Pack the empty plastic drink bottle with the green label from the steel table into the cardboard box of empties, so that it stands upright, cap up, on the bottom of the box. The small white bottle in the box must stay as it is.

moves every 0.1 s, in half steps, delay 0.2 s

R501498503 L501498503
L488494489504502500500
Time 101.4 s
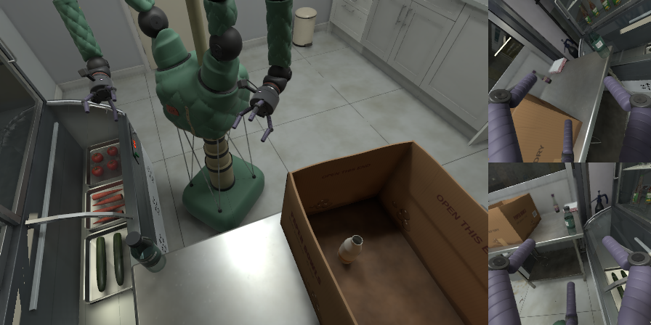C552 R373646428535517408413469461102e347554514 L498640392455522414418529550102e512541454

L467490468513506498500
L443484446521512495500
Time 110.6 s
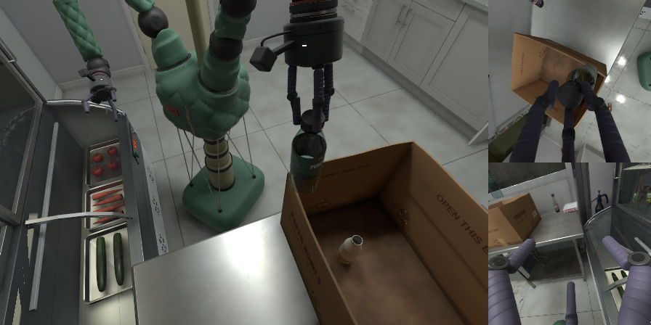C552 R373646428535517408413469461102e347553514 L529575332508592462411524539040e508530441

L604530527500482500500
L580528521498486499500
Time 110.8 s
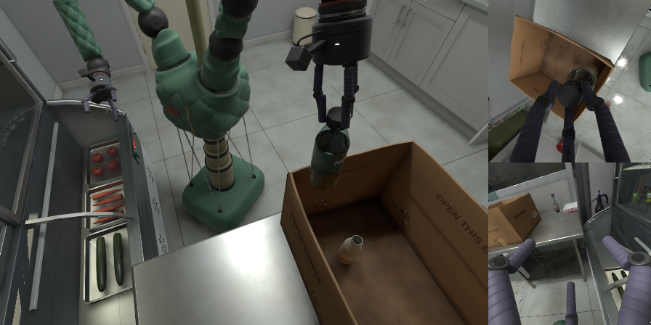C552 R373646428535517408413469461102e347553514 L543578336511592462408524532040e510531442

L556522515498490499500
L531512510
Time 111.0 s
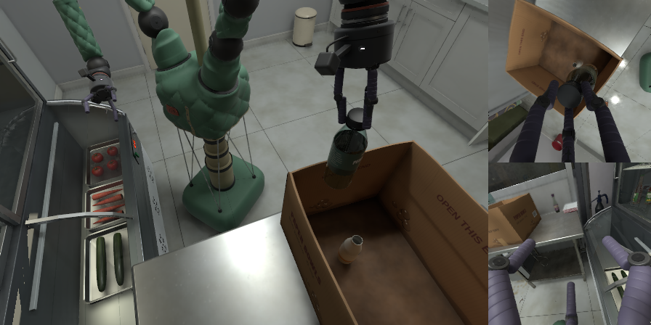C552 R373646428535517408413469461102e347553514 L551581338513592463407524528040e511531442

hold
hold
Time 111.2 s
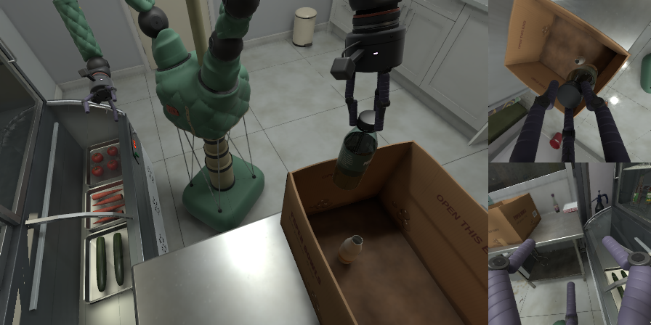C552 R373646428535517408413469461102e347553514 L555583338514592463406524526040e512532442

hold
hold
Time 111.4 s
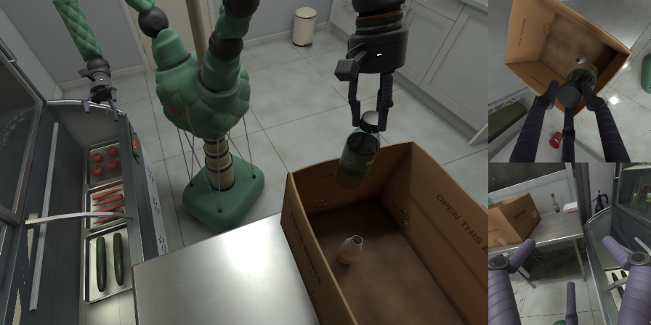C552 R373646428535517408413469461102e347553514 L555583338514592463406524525040e512532442

hold
L498496504
L495496504
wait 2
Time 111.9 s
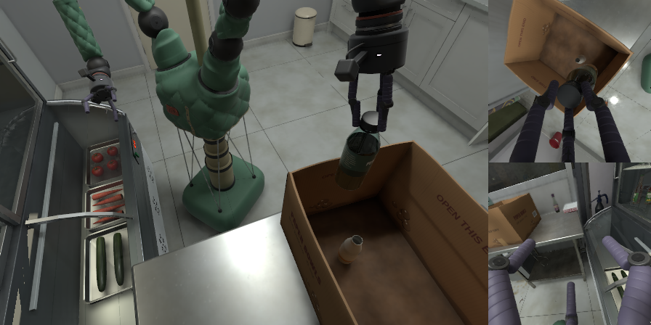C552 R373646428535517408413469461102e347553514 L555583338514592463406524525040e512532442

hold
hold
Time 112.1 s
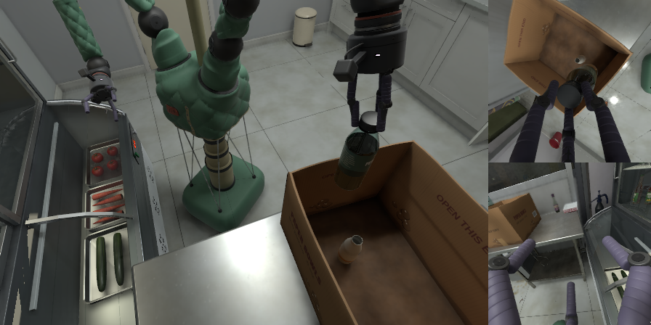C552 R373646428535517408413469461102e347553514 L554583339514592463406524525040e512531442

L517518502501496498500
L538542502501494498500
L558570502501492498500
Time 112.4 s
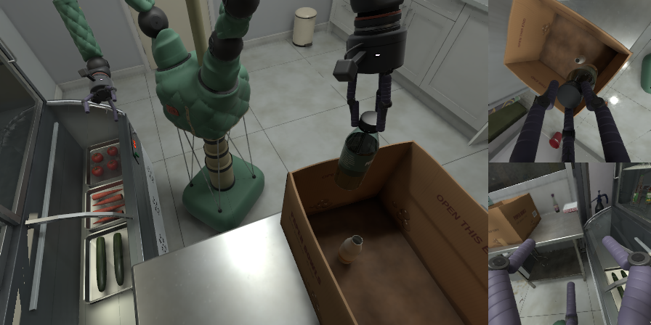C552 R373646428535517408413469461102e347553514 L555584338514592463406525525040e512532442

L572584503502490496500
L576592503502486496500
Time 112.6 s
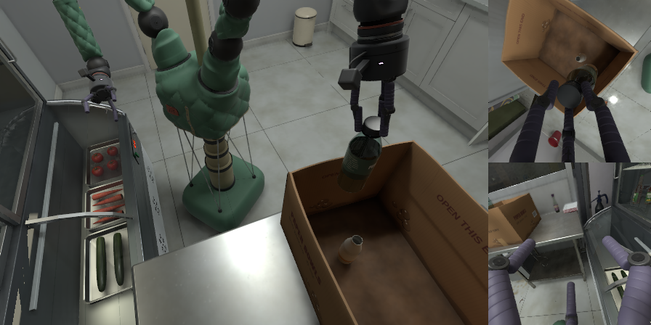C552 R373646428535517408413469461102e347553514 L558588338515592464406525524040e513532441

L577596501502484496500
L574596497501484498500
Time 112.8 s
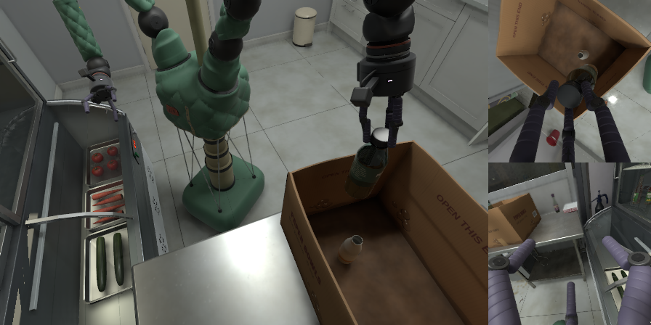C552 R373646428535517408413469461102e347553514 L567598338517592465405525520040e516535437

L574596495498484499500
L571598491497482501500
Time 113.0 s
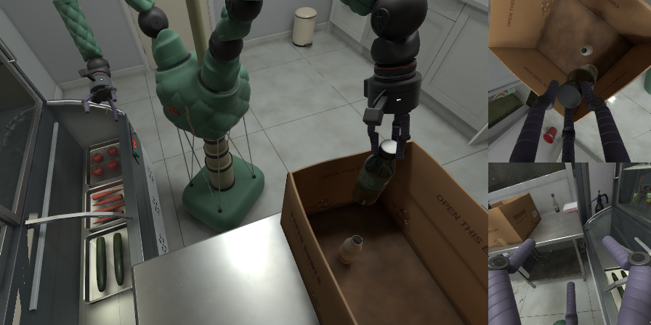C552 R373646428535517408413469461102e347553514 L572605338519592466405526516040e517537435

L567600486497482501500
L562602479496484503500
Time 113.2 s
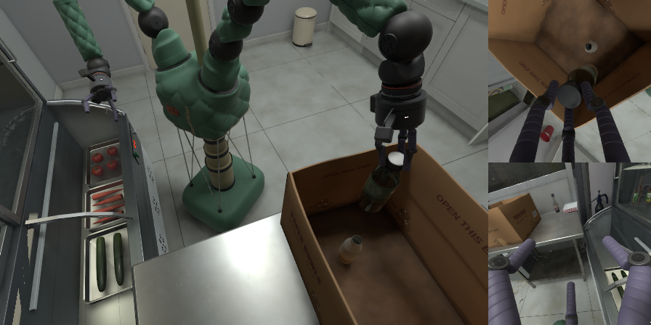C552 R373646428535517408413469461102e347553514 L580616337521592467404525510040e522543430

L555604471494484503500
L547604464493486505500
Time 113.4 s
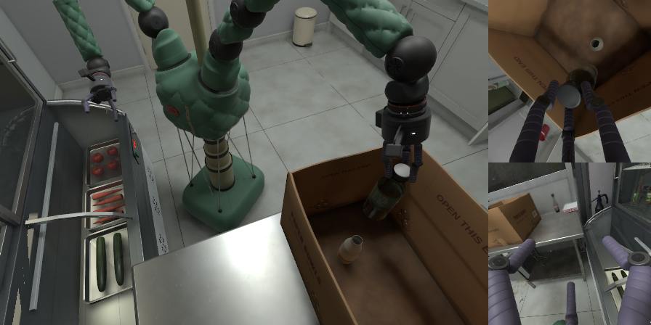C552 R373646428535517408413469461102e347553514 L584623335522592468403525506040e524545428

L536606463493488505500
L525604466494490503500
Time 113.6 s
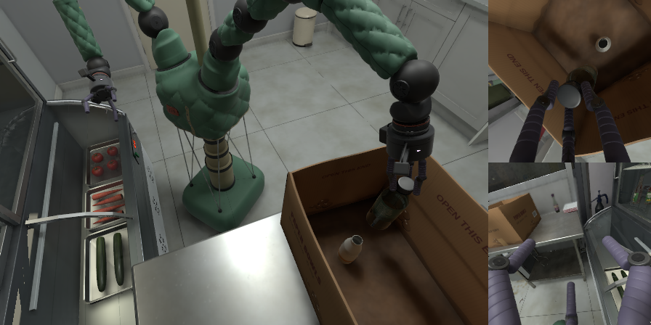C552 R373646428535517408413469461102e347553514 L590635331522592467403523500040e529555421

L516598470495494502500
L509582480497496501500
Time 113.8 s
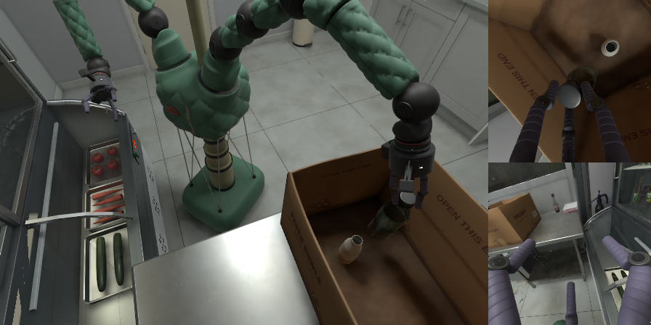C552 R373646428535517408413469461102e347553514 L592643329521592467402521497040e531558419

L502566488
L500546496
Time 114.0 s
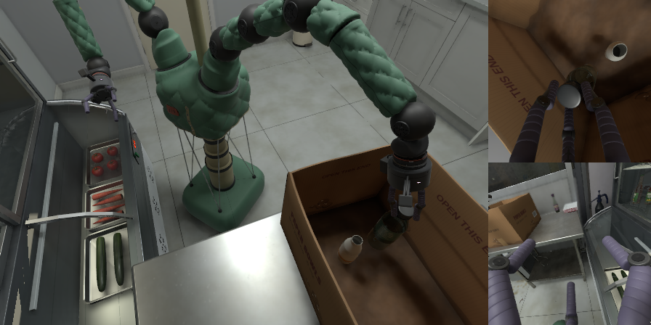C552 R373646428535517408413469461102e347553514 L594652326521592466402521495040e533564415

L500528500
L499512502
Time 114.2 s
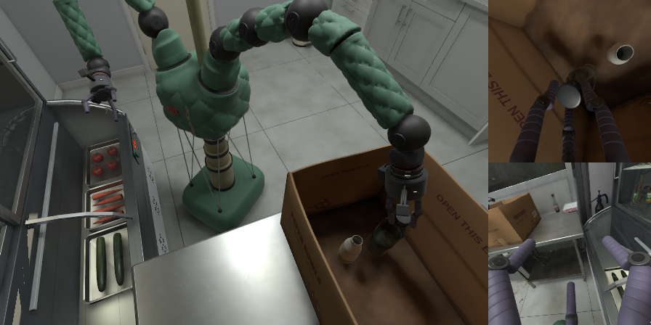C552 R373646428535517408413469461102e347553514 L594658325521592466402520494040e535569413

hold
hold
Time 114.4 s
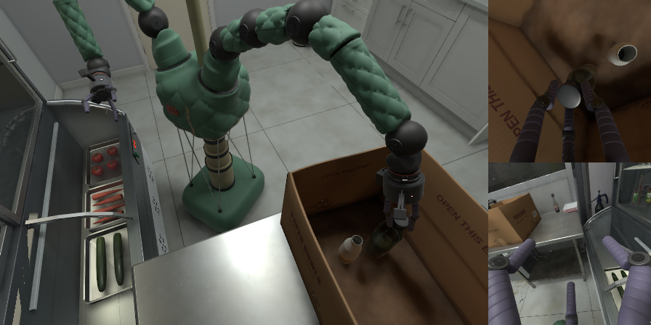C552 R373646428535517408413469461102e347553514 L594661325521592466402521494040e535571412

L498496504500500500540
L498496504500500500540
L498496504500500500540
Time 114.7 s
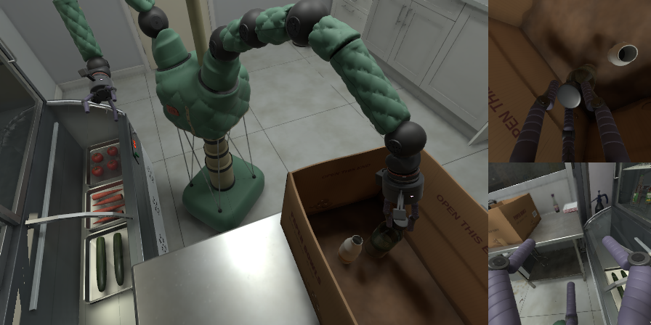C552 R373646428535517408413469461102e347554514 L594661325521592466402521494040e535571412

L498496504500500500540
L501496503500500500540
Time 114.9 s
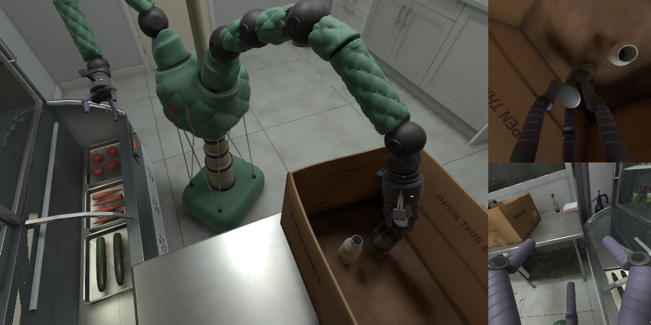C552 R373646428535517408413469461102e347554514 L594661325521592466402521494043e535571412

L501496503500500500540
L501496503499500502527
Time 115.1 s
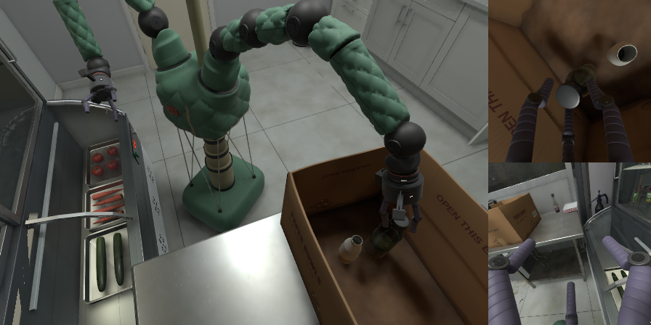C552 R373646428535517408413469461102e347554514 L594661325521592466402521494066e535571412

hold
hold
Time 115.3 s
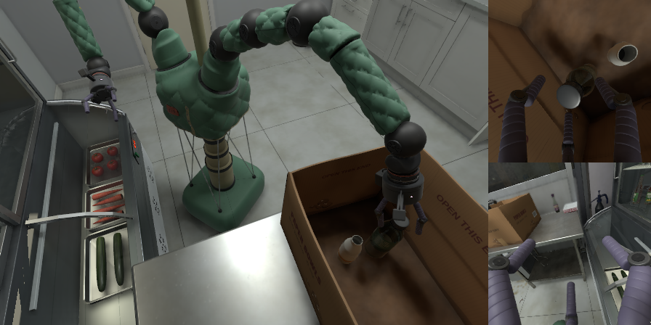C552 R373646428535517408413469461102e347554514 L594661325521592466402521494086e535571412

hold
L498492504
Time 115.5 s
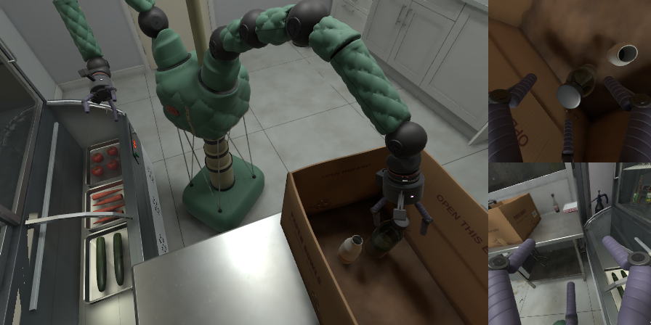C552 R373646428535517408413469461102e347554514 L594661325521592466402520494102e535571412

L495474509
L491450516
L488420523
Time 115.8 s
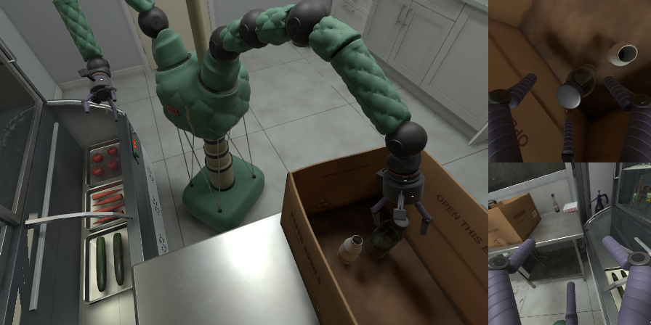C552 R373646428535517408413469461102e347554514 L594661325521592466402520494102e535571412

L485402528
L482390529
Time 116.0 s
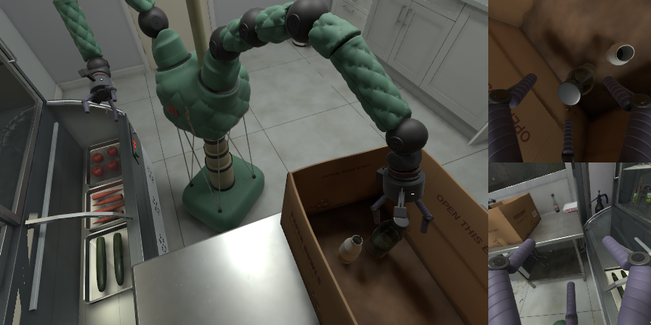C552 R373646428535517408413469461102e347554514 L594658325521592466402520494102e535569413

L482390529
L485390528
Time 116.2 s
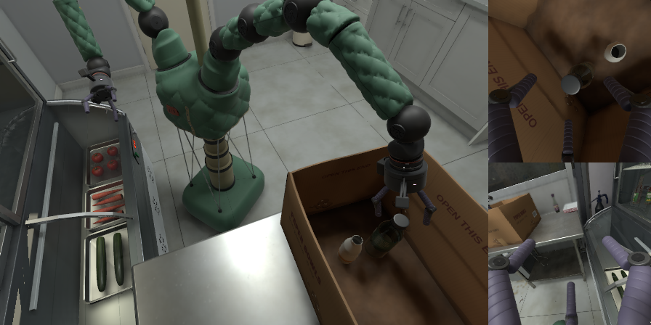C552 R373646428535517408413469461102e347554514 L593650327521591466402520494102e533563416

L485394528
L487408525
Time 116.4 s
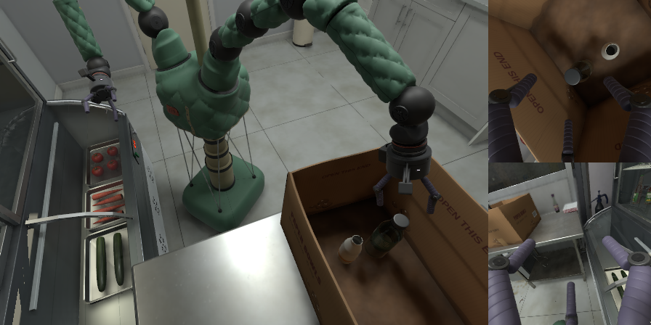C552 R373646428535517408413469461102e347554514 L590638330521591466402520494102e530555421

L489428521
L493458512
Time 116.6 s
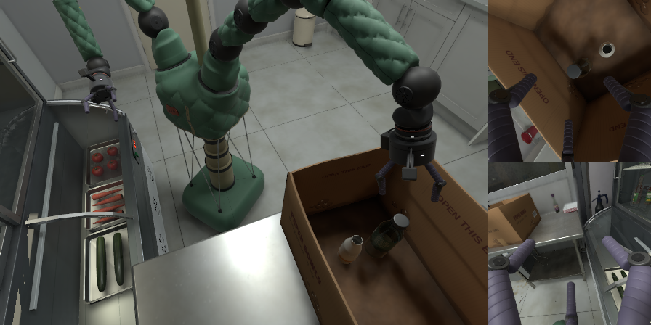C552 R373646428535517408413469461102e347554514 L590631332521591465402520494102e529552423

L499478506
hold
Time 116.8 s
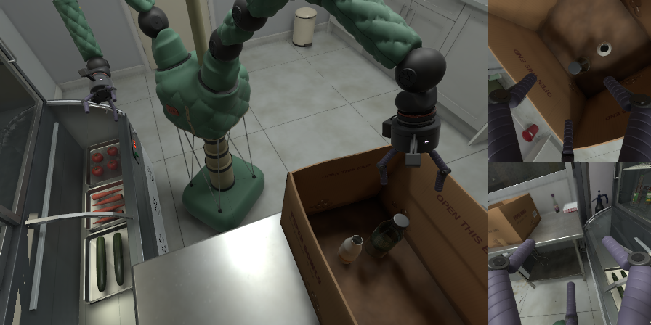C552 R373646428535517408413469461102e347554514 L588623334521592466402520494102e527549426

hold
hold
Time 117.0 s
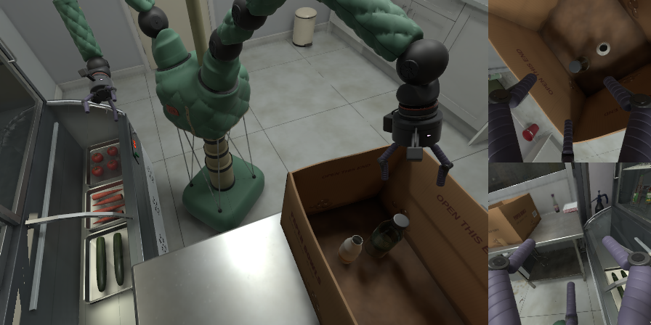C552 R373646428535517408413469461102e347554514 L588622334521592466402520494102e527549426

hold
L498496504
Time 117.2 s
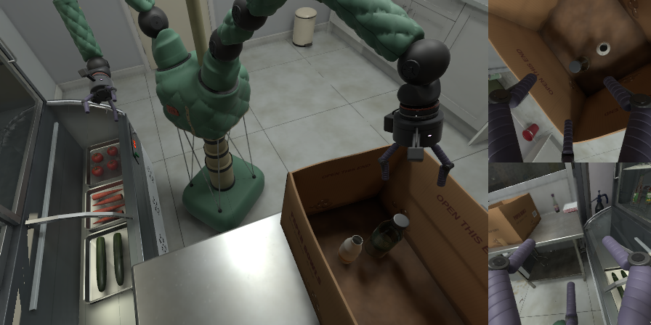C552 R373646428535517408413469461102e347554514 L589622334521592466402520494102e527549426

hold
hold
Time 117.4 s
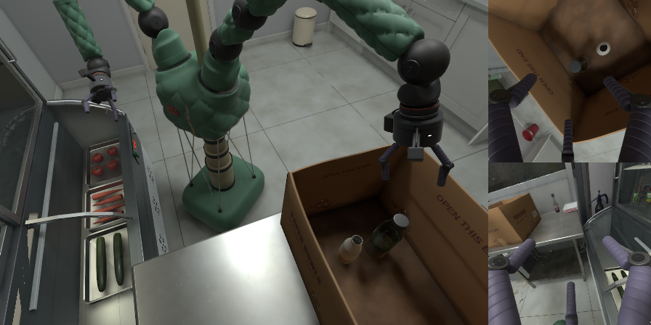C552 R373646428535517408413469461102e347554514 L588622334521592466402520494102e527549426

hold
hold
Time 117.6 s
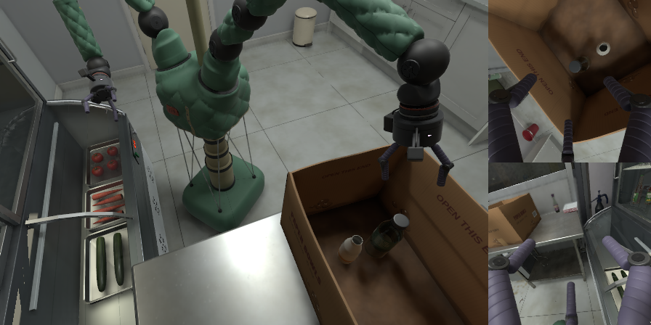C552 R373646428535517408413469461102e347553514 L588622334521592466402520494102e527549426

hold
hold
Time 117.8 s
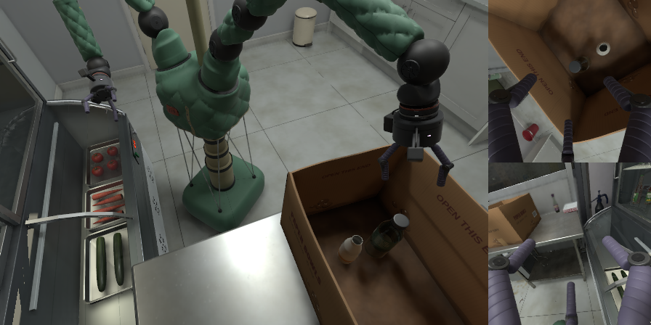C552 R373646428535517408413469461102e347553514 L588622334521592466402520494102e527549426

done
